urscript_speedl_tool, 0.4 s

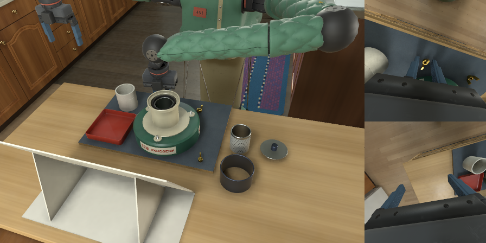R -439 439 916, 0 100 0, 94 0 -34, 110. L -108 637 797, 0 100 -1, 98 0 -22, 30. Camera 663, -4 68 73, 100 6 0

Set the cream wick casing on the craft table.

speedl(in_tool([0.000, 0.000, 0.000, 0.00, 0.00, 0.00]), a=5) # right
rq_move(0) # right
speedl(in_tool([-0.003, 0.001, -0.145, 0.00, 0.00, 0.00]), a=5) # left
rq_move(185) # left
